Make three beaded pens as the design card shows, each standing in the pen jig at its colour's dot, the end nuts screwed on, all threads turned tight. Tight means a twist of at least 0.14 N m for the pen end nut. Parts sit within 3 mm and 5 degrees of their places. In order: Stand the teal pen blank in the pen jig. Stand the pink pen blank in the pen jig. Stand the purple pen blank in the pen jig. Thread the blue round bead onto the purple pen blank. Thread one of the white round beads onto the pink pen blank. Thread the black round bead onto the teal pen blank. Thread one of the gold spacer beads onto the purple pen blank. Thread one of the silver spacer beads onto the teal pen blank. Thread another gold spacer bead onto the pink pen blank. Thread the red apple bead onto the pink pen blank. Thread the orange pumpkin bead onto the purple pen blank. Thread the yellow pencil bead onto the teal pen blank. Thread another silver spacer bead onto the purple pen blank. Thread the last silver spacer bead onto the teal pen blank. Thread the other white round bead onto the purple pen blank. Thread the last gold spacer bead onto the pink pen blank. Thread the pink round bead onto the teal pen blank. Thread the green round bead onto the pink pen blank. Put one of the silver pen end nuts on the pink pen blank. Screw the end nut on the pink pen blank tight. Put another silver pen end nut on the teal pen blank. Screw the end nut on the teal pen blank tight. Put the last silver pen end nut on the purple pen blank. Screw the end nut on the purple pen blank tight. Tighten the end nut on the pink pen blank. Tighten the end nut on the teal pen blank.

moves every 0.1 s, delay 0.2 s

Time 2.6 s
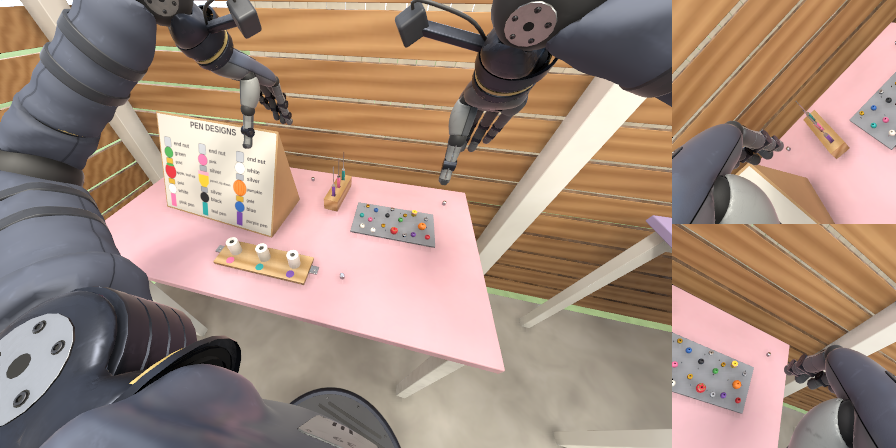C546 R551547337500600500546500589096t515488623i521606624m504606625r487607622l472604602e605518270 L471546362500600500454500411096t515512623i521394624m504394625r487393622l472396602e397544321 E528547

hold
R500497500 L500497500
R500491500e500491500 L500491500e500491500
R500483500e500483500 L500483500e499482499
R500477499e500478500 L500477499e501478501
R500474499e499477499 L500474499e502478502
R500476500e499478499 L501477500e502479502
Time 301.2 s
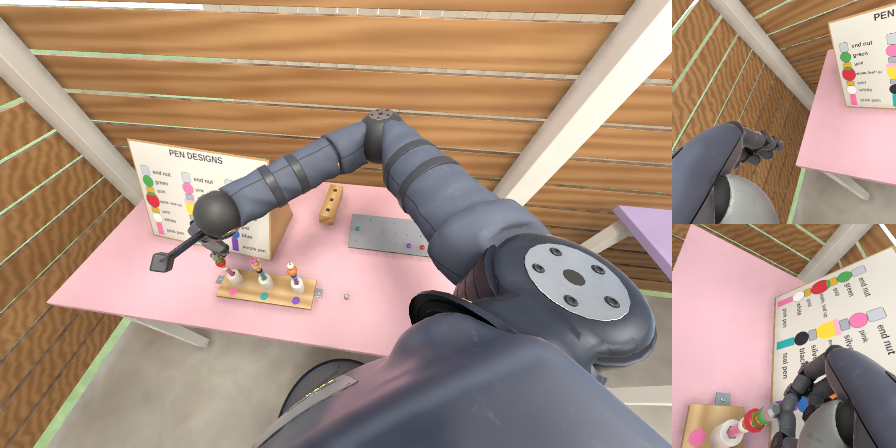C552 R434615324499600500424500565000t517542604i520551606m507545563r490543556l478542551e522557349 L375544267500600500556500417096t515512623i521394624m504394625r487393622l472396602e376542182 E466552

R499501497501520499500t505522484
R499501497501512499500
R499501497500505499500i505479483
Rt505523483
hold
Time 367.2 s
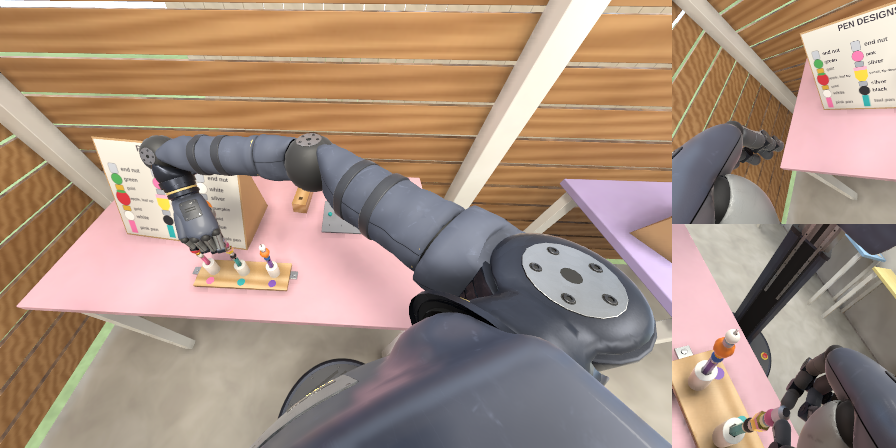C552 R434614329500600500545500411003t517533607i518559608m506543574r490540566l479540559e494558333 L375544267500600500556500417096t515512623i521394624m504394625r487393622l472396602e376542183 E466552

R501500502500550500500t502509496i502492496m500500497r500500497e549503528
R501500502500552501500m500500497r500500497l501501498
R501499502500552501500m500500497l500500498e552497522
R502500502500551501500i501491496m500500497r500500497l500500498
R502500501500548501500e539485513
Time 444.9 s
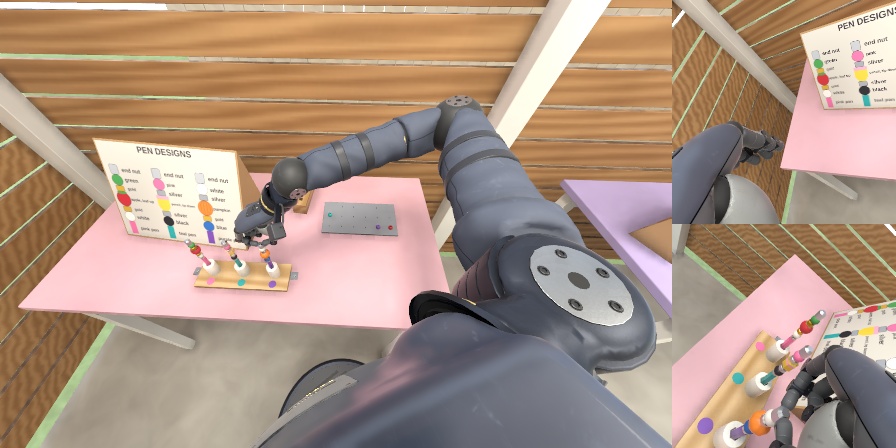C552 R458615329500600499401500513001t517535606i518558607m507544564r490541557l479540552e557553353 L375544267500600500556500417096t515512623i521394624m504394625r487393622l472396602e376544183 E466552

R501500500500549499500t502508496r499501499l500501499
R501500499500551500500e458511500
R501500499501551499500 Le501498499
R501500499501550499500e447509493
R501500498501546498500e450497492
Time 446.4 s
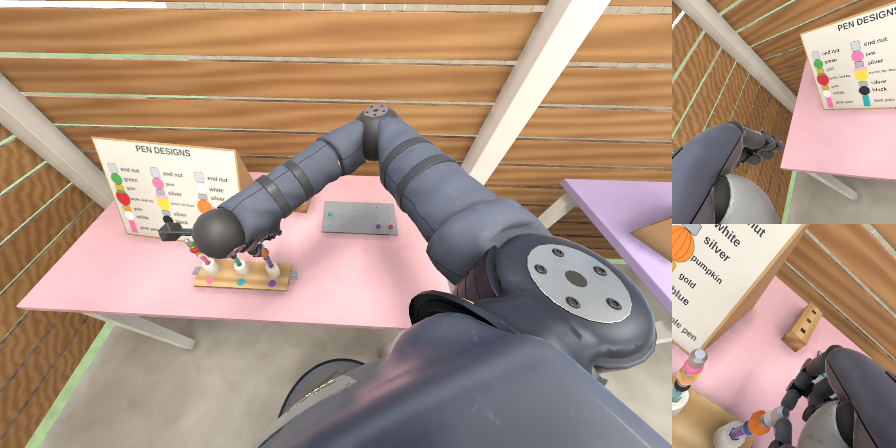C552 R459614328500600500504500600002t517535606i518558608m507545563r490542556l478542551e523554350 L375544267500600500556500417096t515512623i521394624m504394625r487393622l472396602e376542183 E466552

R500500500500489500500t500499500i500501500e506485503
R500500500500478500500t500497500i500502500
R500500501500466500500t500496501i500503500
R500500502499456500500t500496501
R500499502499451500500t500498500i499503500m500500501
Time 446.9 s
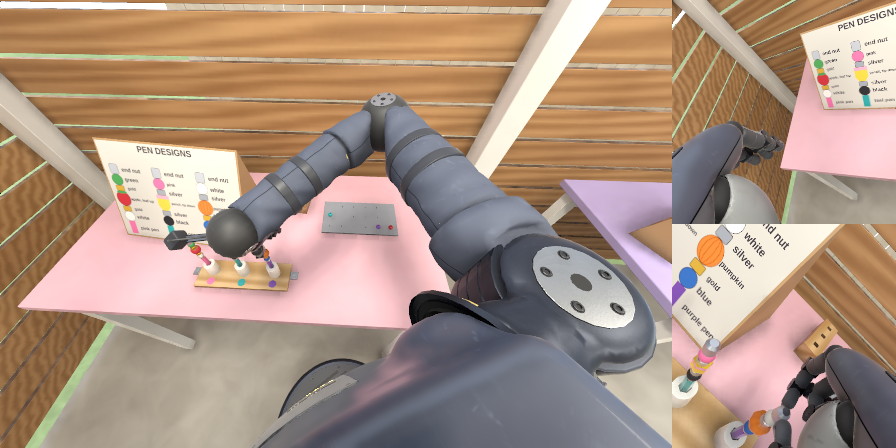C552 R459615328500600500473500596006t517532606i518560608m507545563r490542556l478542551e529549351 L375544267500600500556500417096t515512623i521394624m504394625r487393622l472396602e376543183 E466552

R500499501500450501500m500499505r500498503l500499501
R499499500500449501500m500498507r500498506l501498505e545493501
R499500500499450500500i500501500m500498508r500499505l500498504
R498500501499456501500m500500506r500500503l501499506e525486498
R498499501499462501500m500501504r500500502
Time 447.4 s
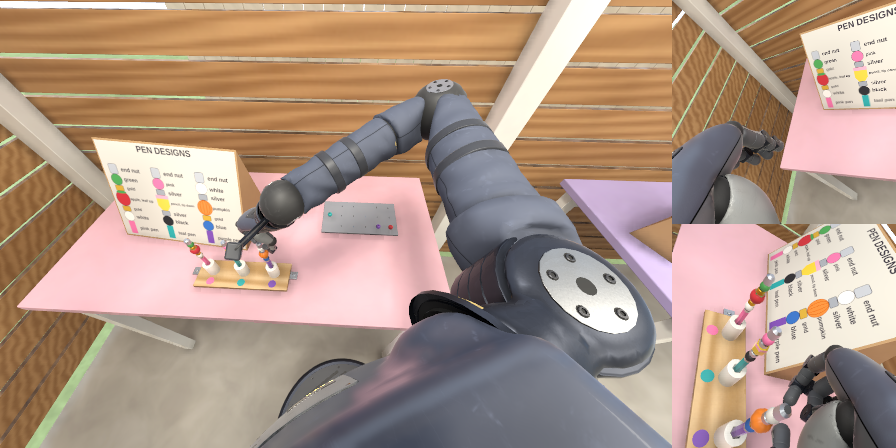C552 R459614328502600500407502537008t517530606i518563608m507543570r490540561l478540554e551544353 L375544267500600500556500417096t515512623i521394624m504394625r487393622l472396602e376542183 E466552

R499499501499466501500r500500502l501500504
R499499501499468501500r500500502l500500502
R498500501500469501500m499500501r500500502e499506501
R498500500500469501500r500500502l500500501e498525502
R499500499500465500500e497542503 Le500500500
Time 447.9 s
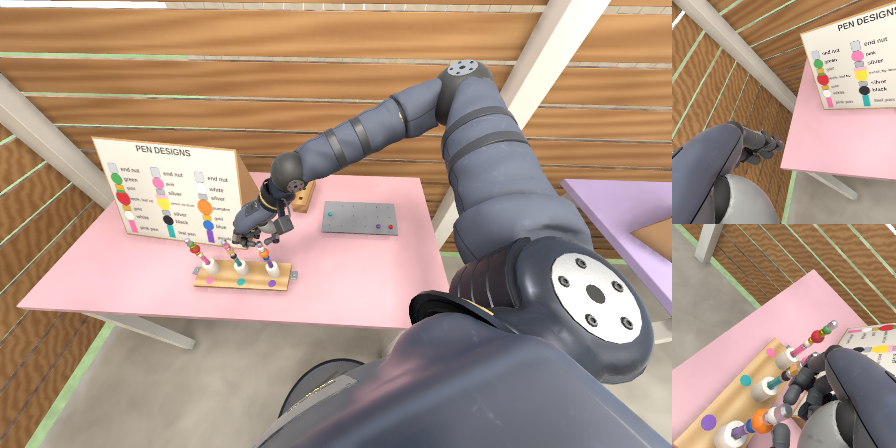C552 R458614329501600500402501480009t517530606i518564608m507544573r490541564l478539559e554539353 L375543267500600500556500417096t515512623i521394624m504394625r487393622l472396602e376542183 E466552

R499500499500460500500r500500502e487548501
R499500500499455500500
R499501498499452500500
R498500498500450500500
R498500498501450500500e454504495
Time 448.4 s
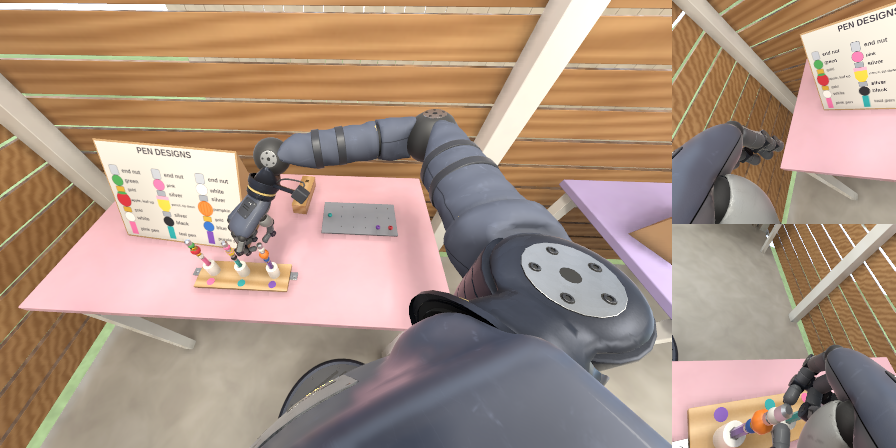C552 R457615328500600499447500415009t517530606i518564608m506544574r490541566l478539560e545559353 L375545267500600500556500417096t515512623i521394624m504394625r487393622l472396602e376543182 E466552

R499500499501454500500
R500499499501464500500
R500499499500476500500
R500500500501489499500e489494498
R501500501501497499500
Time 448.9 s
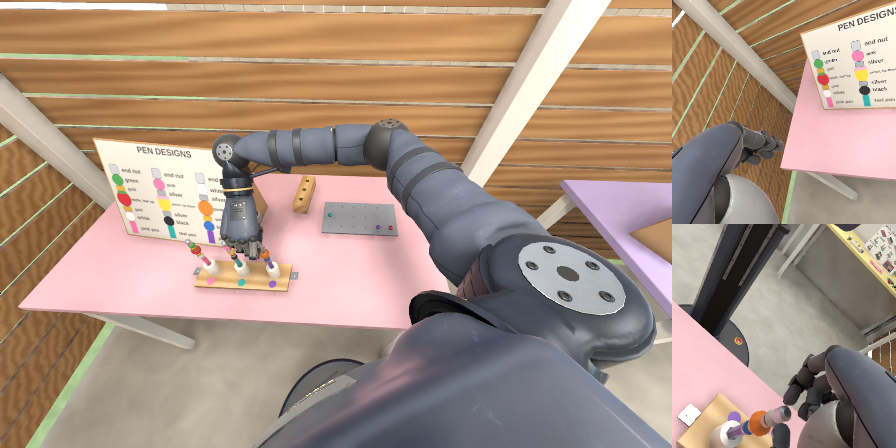C552 R457615327500600499516499401009t517530606i518564608m506544574r490541566l478539560e527561350 L375545267500600500556500417096t515512623i521394624m504394625r487393622l472396602e376543183 E466552

hold
hold
hold
R499500499t500503500i500497500
R499500498500501500500t500505500i500495500
R499500499500503500500
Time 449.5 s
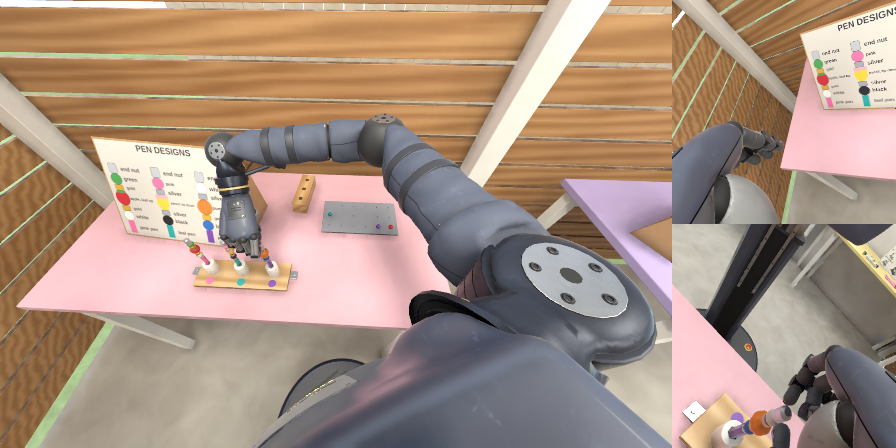C552 R457614327500600500519500402009t517530606i518564608m506544574r490541566l478539560e525558350 L375543267500600500556500417096t515512623i521394624m504394625r487393622l472396602e376542183 E466552

R500500500500506500500i500495500
R501500501500513500500t500499500i501495500
R501500501500522500500i500498499r500500499
R501501501500534500500t501503498i501496497m500500498r500500497l501500498
R501501502500544500500t501507496i501495496m501500497e541498506
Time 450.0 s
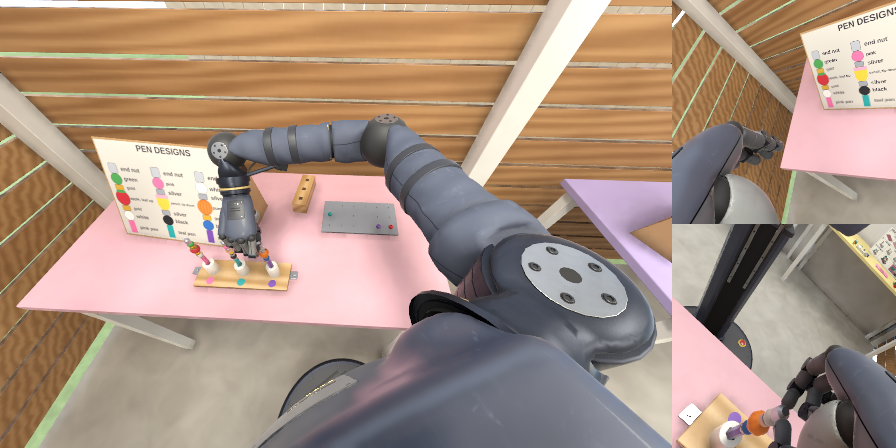C552 R457614327501600500508500400003t517534606i518559609m506543574r490541566l478539560e528559351 L375543267500600500556500417096t515512623i521394624m504394625r487393622l472396602e376542183 E466552

R502500502500549501500t501508496i501494496r500500497l501500497
R502500502501549501500m500500497r500500497e543489503
R502500501500546501500t501508497i501493497m500500497l501500497
R501499500500544500500m500500497r500500497
R501500500500541500500t502508497m500500497l500500498
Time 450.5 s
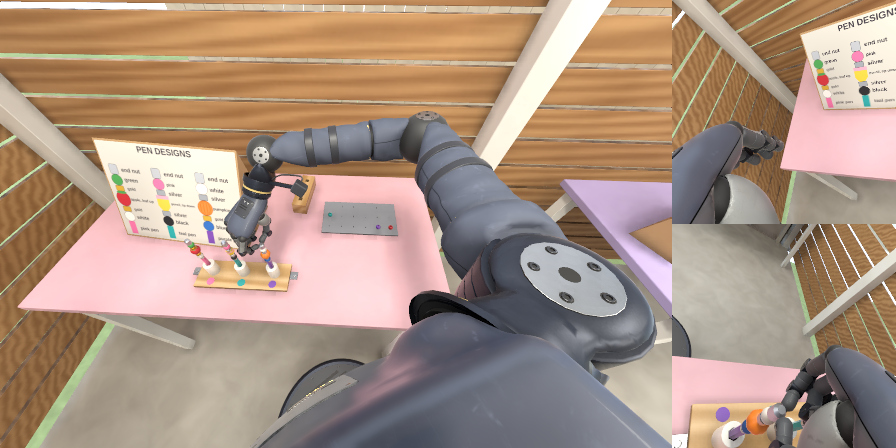C552 R457615328501600500436501423000t517535605i519557606m507544571r490540563l479539557e547557353 L375544267500600500556500417096t515512623i521394624m504394625r487393622l472396602e376543183 E466552

R501500500500538501500t502509496i501492497m500500497r500501497l500500498
R502500500500536501500m500500497l500500498
R502500499500536500500
R502501499500538500500m500501497r500501498l500501498
R501501500501540500500
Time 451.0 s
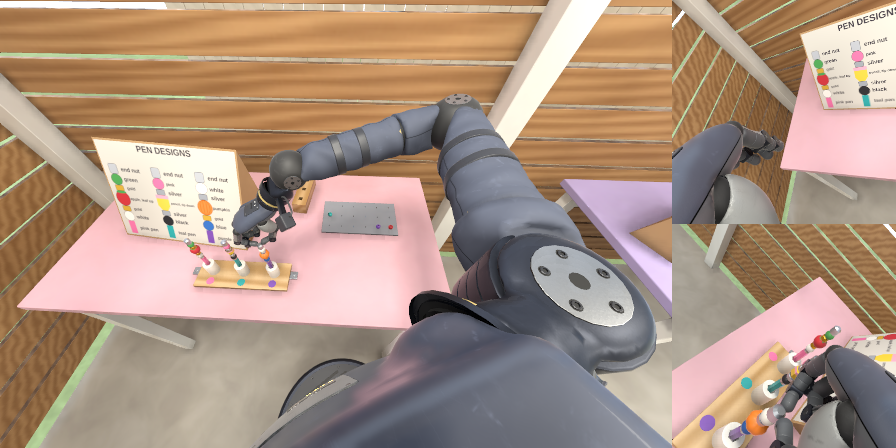C552 R458614329500600499401500486000t516535606i519556607m507544566r490541559l479540553e557551353 L375544267500600500556500417096t515512623i521394624m504394625r487393622l472396602e376543183 E466552

R501501500501545499500
R501501499501549499500t503510495r500501499l500501499
R501501499501550500500
R500501499501550499500e451511497
R500501498501550499500e447507494
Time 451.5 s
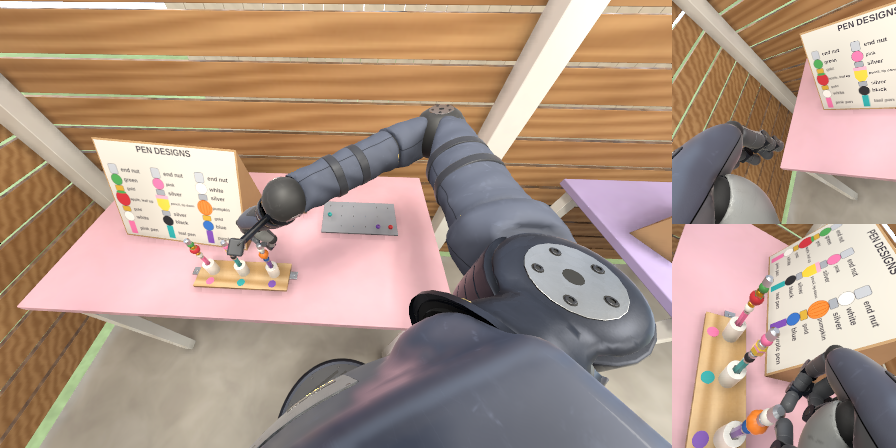C552 R459614329500600499426501567000t516535606i519556608m507545563r490542557l478541551e545558353 L375544267500600500556500417096t515512623i521394624m504394625r487393622l472396602e376542183 E466552

R500500497501547498500e448496492
R500500498501538498500e459486493
R500500499501526499500e470482493
R500500500501514499500
hold
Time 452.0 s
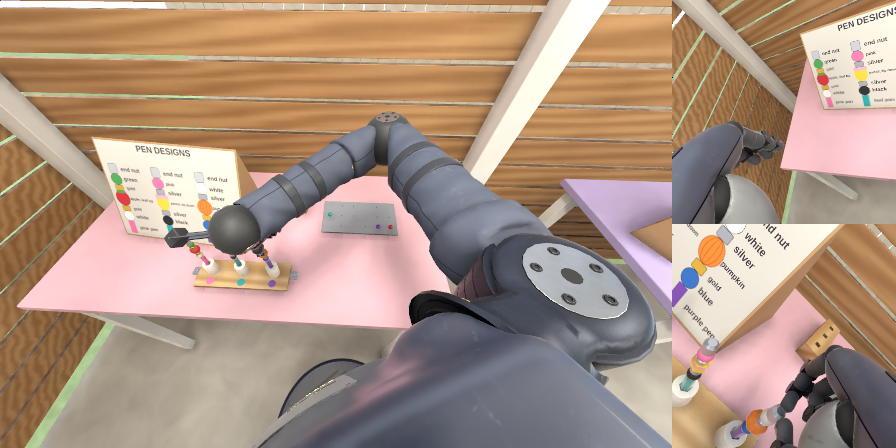C552 R459614328499600499496501600000t516535606i519556608m507545563r490542556l478541551e524555350 L375544267500600500556500417096t515512623i521394624m504394625r487393622l472396602e376542183 E466552

hold
hold
Rt503506497i501495498e497494499
R499501499500497499500t500501499i500499499e498488500
R499501500500488500500t500499500i500501500e506484502
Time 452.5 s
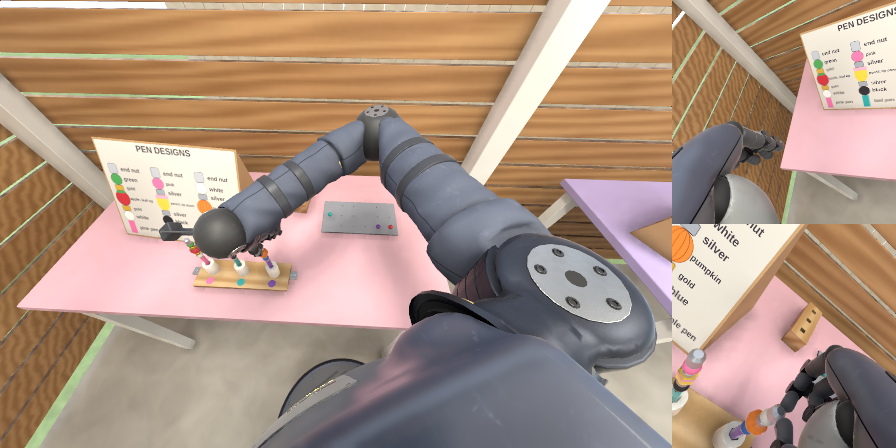C552 R459614328500600500504500600000t516535606i519556608m507545563r490542556l478541551e523554350 L375543267500600500556500417096t515512623i521394624m504394625r487393622l472396602e376542183 E466552

R499500500500478500500t500497500i500503500
R499500501500466500500t500495502i500503500
R499501501499456500500t500494502i499506500m500500501r500500501l500500501
R500500501499451500500t501496500i499506500m500499505r500499502l500500503
R500499501500450500500t501500499i499504500m500498507r500498506l500499503
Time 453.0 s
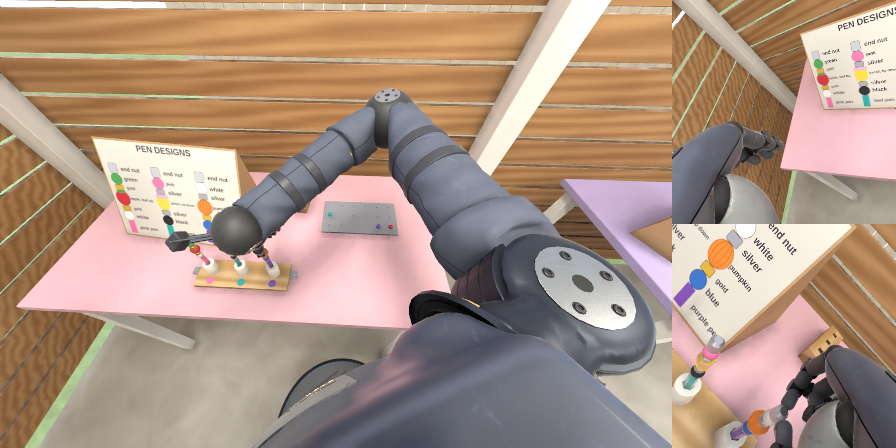C552 R459614328500600500473500596004t516533606i518559608m507545563r490542556l478541551e529548351 L375544267500600500556500417096t515512623i521394624m504394625r487393622l472396602e376542183 E466552

R499499501500450501500t501501499i500501500m500499507r500499504l501498506e544493501
R499500500500450501500m500500506l501499503
R499499501499456501500m500501504r500500502l500500503
R499500501499462501500l500500502e513486498
R499500501499466500500m500500502r500500502l500499503
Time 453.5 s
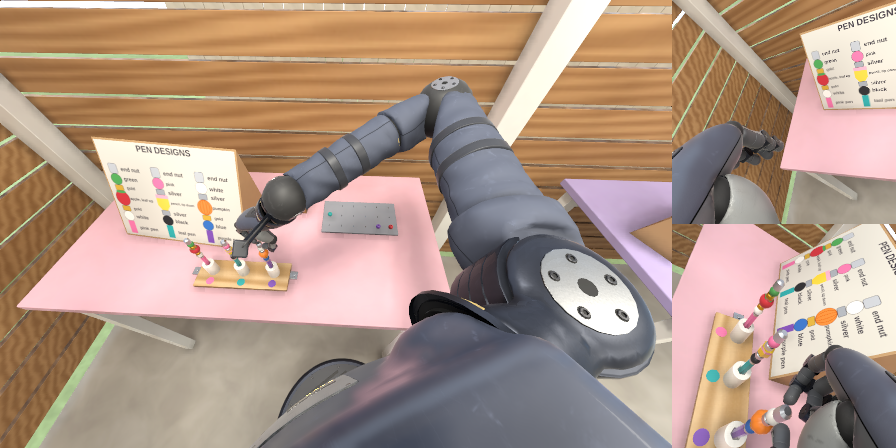C552 R458614328501600500404501529009t517530606i518564608m507543572r490541561l479540557e553543353 L375543267500600500556500417096t515512623i521394624m504394625r487393622l472396602e376542183 E466552

R498499501500468500500r500500502
R498499500500469501500r500500502e498506500
R498500500499469501500r500500502e500525502
R499500500499465500500e497543503 Le499502502
R499500500500460500500r500499501e488547501 Le501497498
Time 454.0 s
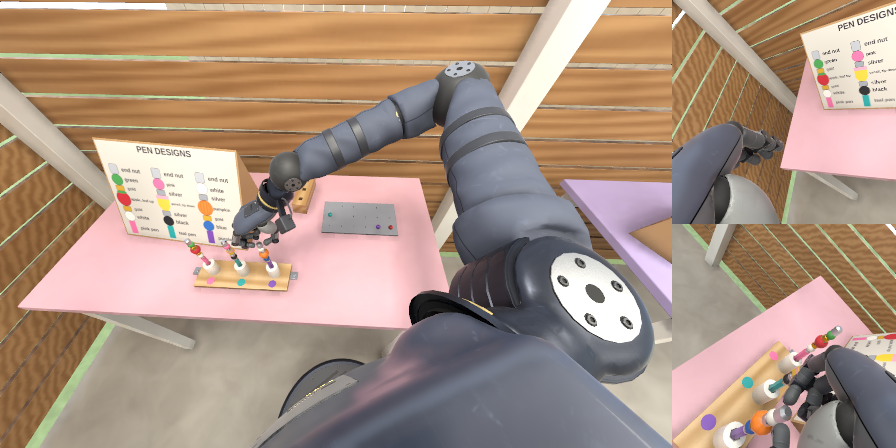C552 R458614328501600501403501474008t517530606i518564608m507543574r490541564l478539559e554540353 L375544267500600500556500417096t515512623i521394624m504394625r487393622l472396602e376543183 E466552

R500501499500455500500
R499500498500452500500
R498499497500450500500
R498500498500450500500e454503495
R499500499500455500500
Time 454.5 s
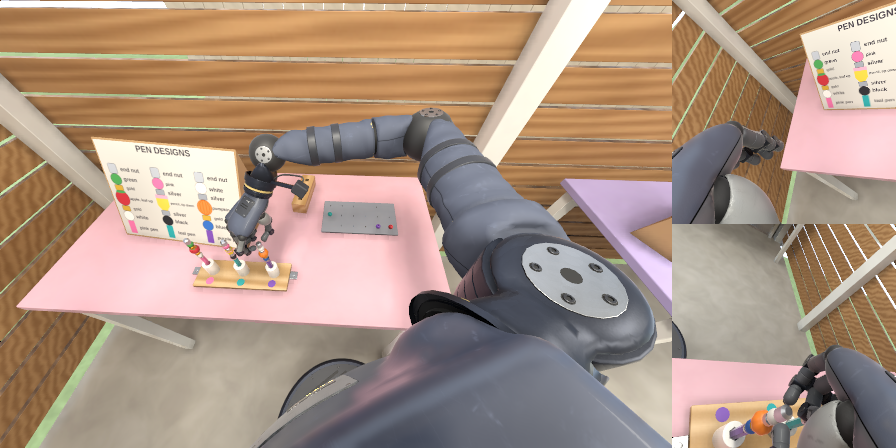C552 R457614328500600500455500411008t517530606i518564608m507543574r490540566l478539560e540559353 L375543267500600500556500417096t515512623i521394624m504394625r487393622l472396602e376542183 E466552

R500500499500464500500
R500501499501476499500
R500500500501489499500
R500500500501497500500
hold
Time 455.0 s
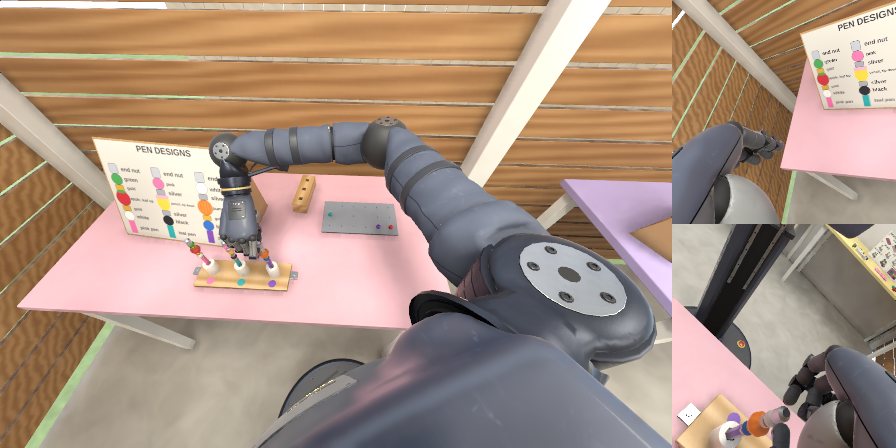C552 R457614327500600499518499402008t517530606i518564608m507543574r490540566l478539560e526560350 L375544267500600500556500417096t515512623i521394624m504394625r487393622l472396602e376542183 E466552

hold
R501500500t500505500i500495500
R501500500500501500500
R500500500500503500500i500495500
R500500500500506500500i501495500
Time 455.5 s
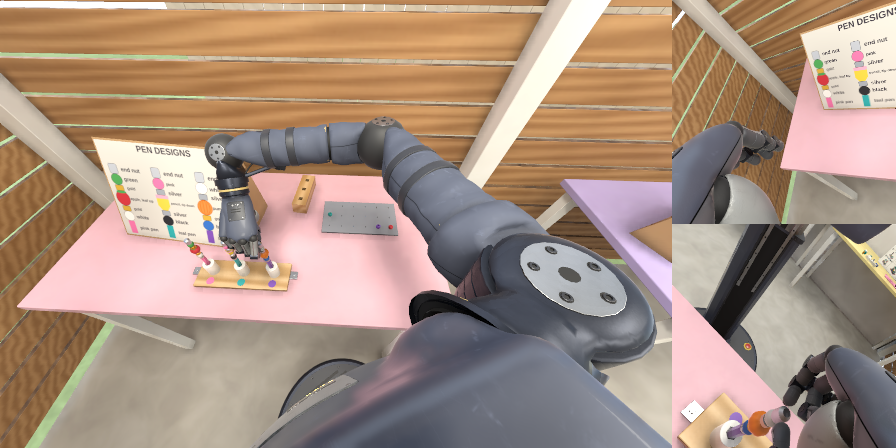C552 R457614327500600500518500402004t517533607i518561608m507543574r490540566l478539560e526559350 L375544267500600500556500417096t515512623i521394624m504394625r487393622l472396602e376542183 E466552

R501500501500513500500t500499499i500498499
R501500502500522500500t501502497i501496497m500500497r500501498l501501498e520498505
R501500502500534500500t501505496i501495496r500500497
R501500502500544500500t501506497i501495497m500500497l501501497
R501499502500548500500m500500497r500500497e544493505
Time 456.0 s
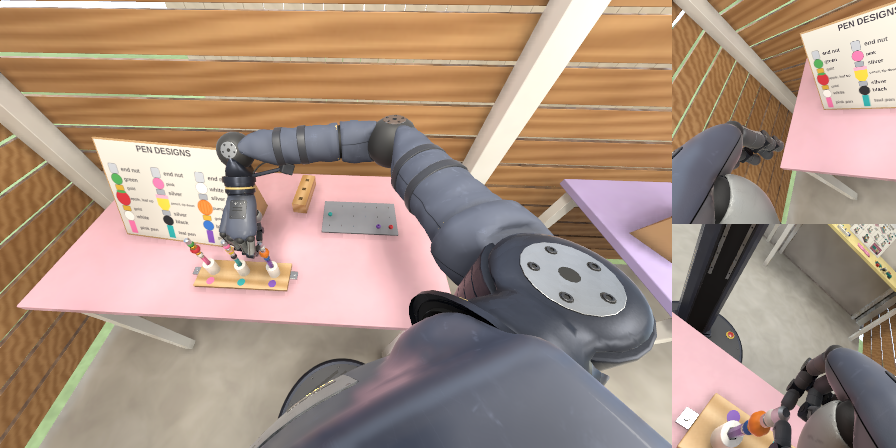C552 R457614328500600500485500401002t517534605i519558607m507543572r490540564l479540558e535559352 L375544267500600500556500417096t515512623i521394624m504394625r487393622l472396602e376542183 E466552

R502499501500549501500t501506497i501494497m500500497r500500497l500500498
R501499501500547501500m500500497l500500498
R501499500500544501500t501508497i501491497m500500497r500500497l500500498
R501499500500540501500m500500497l500501498
R501500500500537500500m500500497r500500497l500501498
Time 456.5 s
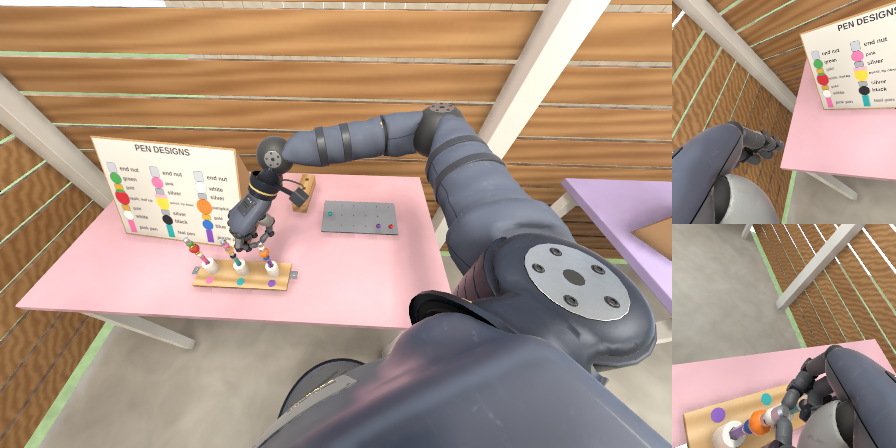C552 R457613329501600500415501448001t517535605i518558607m507543568r491540560l479540555e554553353 L375543267500600500556500417096t515512623i521394624m504394625r487393622l472396602e376542183 E466552

R502500500500536500500m500500497r500501498l500501498
R502500500500537500500
R502500500500538500500
R501500500500541500500i502492495m500501499r499501499l500501498
R501501500500545500500
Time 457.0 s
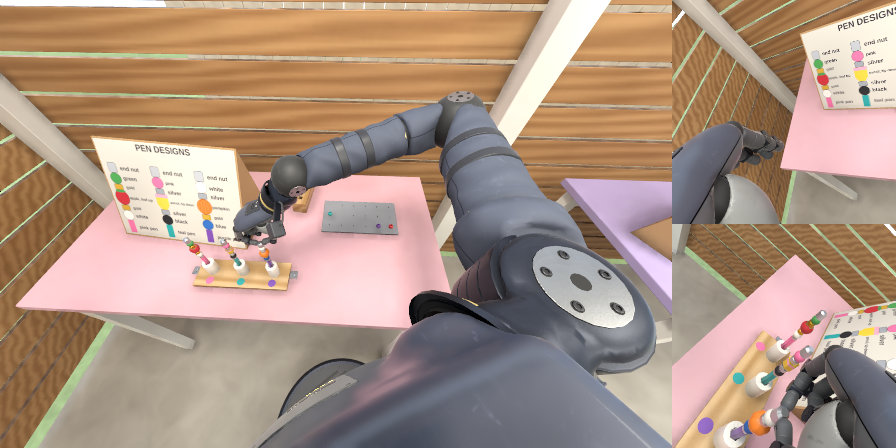C552 R458613329500600500401500513001t517534606i518557608m507543564r491541558l478541552e557551353 L375543267500600500556500417096t515512623i521394624m504394625r487393622l472396602e376542183 E466552

R501500500501549500500
R501500500501551499500t502509496m500501499r500501499
R500500499500551499500
R500500499500550499500e449511493
R501500498501546498500e450495492
